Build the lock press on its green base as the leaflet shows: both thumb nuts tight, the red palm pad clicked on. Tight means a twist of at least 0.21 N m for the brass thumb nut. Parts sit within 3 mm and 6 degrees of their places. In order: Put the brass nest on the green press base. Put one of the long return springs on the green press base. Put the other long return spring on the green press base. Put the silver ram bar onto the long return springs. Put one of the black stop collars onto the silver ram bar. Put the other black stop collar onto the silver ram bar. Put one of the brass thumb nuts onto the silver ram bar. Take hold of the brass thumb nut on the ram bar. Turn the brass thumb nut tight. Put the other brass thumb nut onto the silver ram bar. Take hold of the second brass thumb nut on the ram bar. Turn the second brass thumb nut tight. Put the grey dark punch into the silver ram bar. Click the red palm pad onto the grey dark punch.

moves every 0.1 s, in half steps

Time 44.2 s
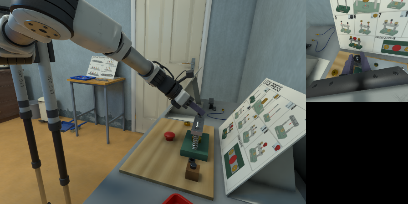C518 R548560401581558508509500400020e454486328

R500518500
R500514500
R500508500
hold
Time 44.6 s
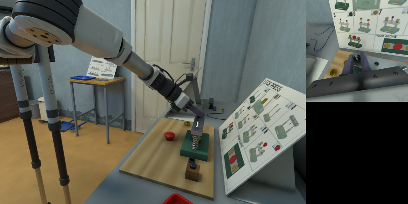C518 R548562401581558508509500400020e455489328

R500502500
hold
R500502500500500502513
hold
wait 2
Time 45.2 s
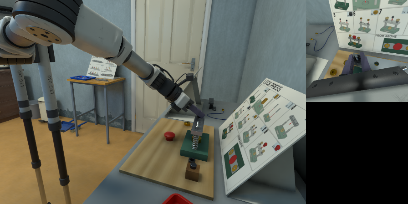C518 R548562401581559508509500400028e455488328

hold
hold
R498498500
R490486498500504500500
R482474495500512502500
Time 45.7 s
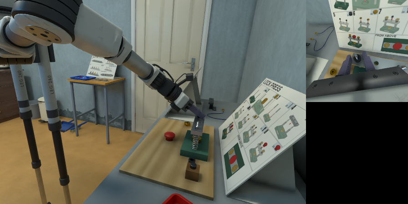C518 R548561401580559507509500400033e454488328

R474468489500534504500
R469470483502556508500
R465474477502570510500
R463478471502574512500e536490555
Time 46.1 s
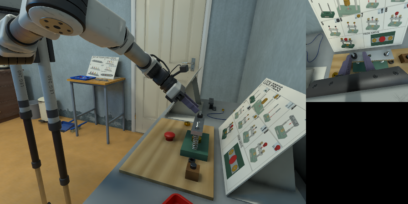C518 R542555398575563481474501403033e458484334

R463482469504576510500e534496553
R463484469506576510506e530504549
R465490467506576510500e527514541
R467494465508574508500e523518535
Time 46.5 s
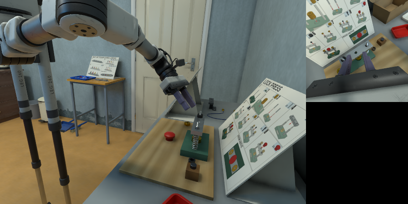C518 R534552391551569449429500430038e464484343

R469498465508574506500e519506535
R469500465510576506500e515480540
R473500469510576504500e511478536
R475502471510574502500e509486528
